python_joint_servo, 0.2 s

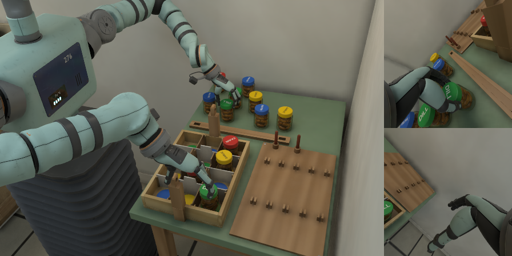R joints 95 67 -86 116 -140 79 -124, 508 -169 1069, -1 0 -100, 100 0 -1, 81, tips 13 -10 103, 18 89 104, 3 90 105. L joints 26 89 -50 118 50 -48 76, 419 382 894, 0 0 -100, -100 -1 0, 41, tips 13 -11 105, 18 -65 105, 3 -66 105. Torso joints 298. Base. Camera 746 -618 1624, -34 71 -62, 93 36 -9
right.servo_j([1.659, 1.168, -1.506, 2.023, -2.442, 1.375, -2.158])
right.gripper.move(0.081)
right.move_thumb(0.013, -0.010, 0.103)
right.move_index(0.018, 0.089, 0.104)
right.move_middle(0.003, 0.090, 0.105)
left.servo_j([0.449, 1.547, -0.870, 2.067, 0.881, -0.830, 1.331])
left.gripper.move(0.041)
left.move_thumb(0.013, -0.011, 0.105)
left.move_index(0.018, -0.065, 0.105)
left.move_middle(0.003, -0.066, 0.105)
torso.move(0.298)
base.move(0.000, 0.000, 0.000)

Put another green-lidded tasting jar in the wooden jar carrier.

left.servo_j([0.452, 1.552, -0.869, 2.071, 0.888, -0.831, 1.330])
left.gripper.move(0.026)
left.move_thumb(0.015, -0.036, 0.099)
left.move_index(0.017, -0.048, 0.102)
left.move_middle(0.003, -0.055, 0.103)
